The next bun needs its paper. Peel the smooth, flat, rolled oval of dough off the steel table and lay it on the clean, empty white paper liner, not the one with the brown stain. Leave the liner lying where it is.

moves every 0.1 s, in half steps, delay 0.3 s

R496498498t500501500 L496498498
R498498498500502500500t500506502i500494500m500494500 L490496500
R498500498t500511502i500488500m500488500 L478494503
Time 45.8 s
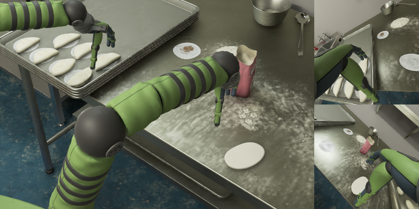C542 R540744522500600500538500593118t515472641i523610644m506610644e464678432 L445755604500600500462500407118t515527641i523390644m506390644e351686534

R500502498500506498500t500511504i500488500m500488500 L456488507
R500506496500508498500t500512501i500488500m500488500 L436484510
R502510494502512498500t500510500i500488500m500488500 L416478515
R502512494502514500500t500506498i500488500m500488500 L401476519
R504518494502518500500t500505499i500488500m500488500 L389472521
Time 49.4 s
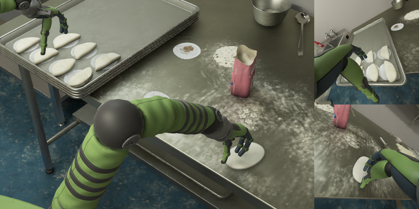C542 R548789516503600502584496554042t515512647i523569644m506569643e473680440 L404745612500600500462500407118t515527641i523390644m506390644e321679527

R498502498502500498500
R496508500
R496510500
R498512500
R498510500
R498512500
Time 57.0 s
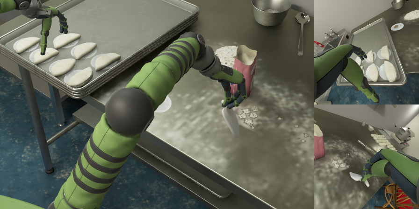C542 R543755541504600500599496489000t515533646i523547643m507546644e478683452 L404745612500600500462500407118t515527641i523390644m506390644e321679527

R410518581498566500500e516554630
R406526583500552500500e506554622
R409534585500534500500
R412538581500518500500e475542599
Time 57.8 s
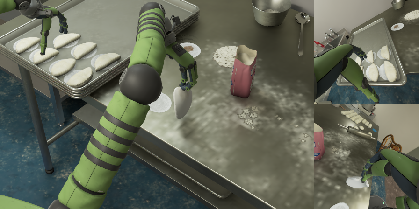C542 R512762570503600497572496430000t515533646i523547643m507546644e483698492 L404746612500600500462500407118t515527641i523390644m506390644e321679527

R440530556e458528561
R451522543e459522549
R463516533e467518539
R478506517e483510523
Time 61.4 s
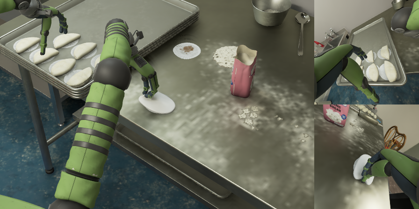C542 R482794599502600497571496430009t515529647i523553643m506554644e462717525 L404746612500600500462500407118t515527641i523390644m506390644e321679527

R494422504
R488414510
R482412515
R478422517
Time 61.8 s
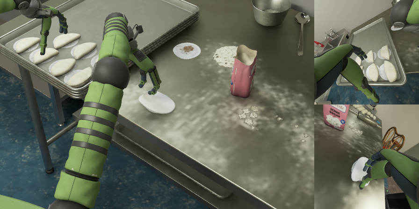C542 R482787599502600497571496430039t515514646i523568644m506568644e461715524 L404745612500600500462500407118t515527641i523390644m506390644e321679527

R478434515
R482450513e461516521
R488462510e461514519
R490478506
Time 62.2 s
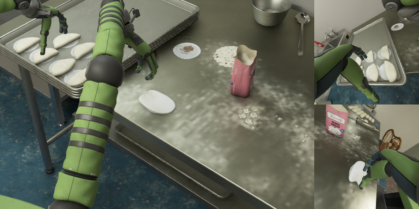C542 R479772602502600497571497430040t515514646i523568644m506569644e456714525 L404745612500600500462500407118t515527641i523390644m506390644e321679527

hold
hold
hold
hold
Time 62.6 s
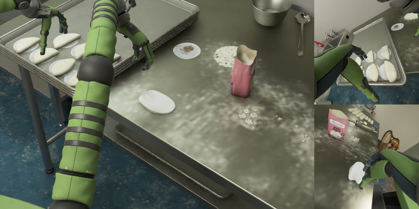C542 R476764604502600497571496430040t515514646i523568644m506569644e450716528 L404745612500600500462500407118t515527641i523390644m506390644e321679527

hold
hold
hold
hold
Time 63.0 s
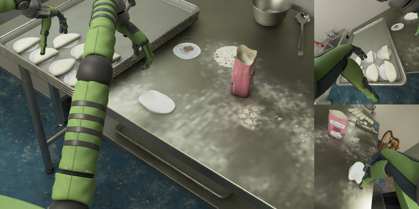C542 R476764604502600497571496430040t515514646i523568644m506569644e450716528 L404746612500600500462500407118t515527641i523390644m506390644e321679527

hold
hold
hold
hold
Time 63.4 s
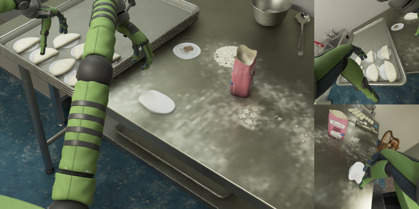C542 R476764604502600497571496430040t515514646i523568644m506569644e450716528 L404746612500600500462500407118t515527641i523390644m506390644e321679527

done
